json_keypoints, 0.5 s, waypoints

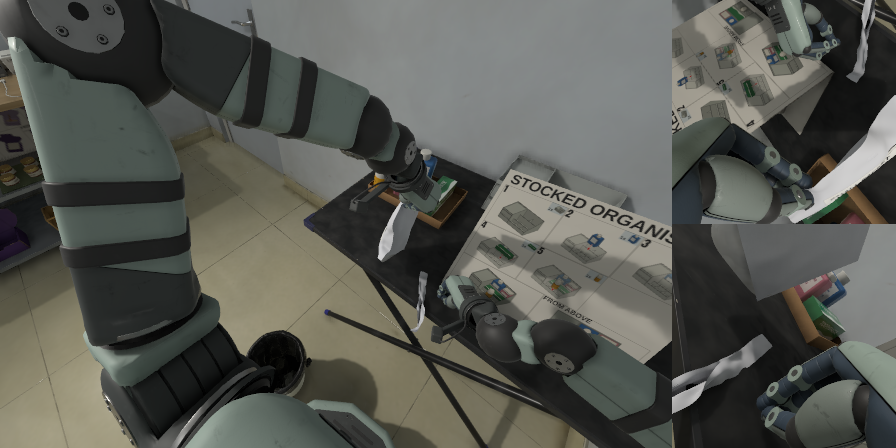R 488 -9 763, 21 12 -97, 82 51 25, 0, tips 13 38 102, 21 42 105, 4 41 105, -8 35 51. L 518 142 965, 53 40 -75, -23 92 32, 0, tips 13 -31 106, 20 -39 105, 4 -39 106, -8 -36 47. Base. Head 35 48. Camera 118 45 1327, 55 38 -75, 57 -82 0
{"right": {"points": [461.9, -23.6, 879.4, 479.4, -13.8, 760.7, 495.9, -3.6, 765.7], "thumb": [13.0, 37.7, 101.7], "index": [20.7, 42.3, 105.4], "middle": [4.5, 41.1, 104.7], "ring": [-8.4, 34.9, 51.3]}, "left": {"points": [454.3, 94.8, 1055.0, 515.9, 151.5, 968.4, 520.6, 133.1, 962.0], "thumb": [12.8, -31.4, 105.6], "index": [20.3, -39.2, 104.6], "middle": [3.8, -39.2, 106.1], "ring": [-8.4, -35.9, 47.0]}, "base": [0.0, 0.0, 0.000], "head": [0.610, 0.840]}

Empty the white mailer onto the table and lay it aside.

{"right": {"points": [462.0, -23.5, 879.4, 479.5, -13.7, 760.7, 495.9, -3.5, 765.6], "thumb": [13.1, 38.5, 101.9], "index": [20.3, 40.7, 105.1], "middle": [4.5, 41.0, 104.6], "ring": [-8.4, 34.9, 51.2]}, "left": {"points": [448.9, 96.7, 1050.7, 514.7, 153.0, 966.9, 519.6, 134.6, 960.9], "thumb": [14.0, -47.3, 100.1], "index": [18.3, -34.5, 102.4], "middle": [4.9, -33.1, 102.9], "ring": [-8.4, -35.9, 46.9]}, "base": [0.2, 0.0, 0.000]}
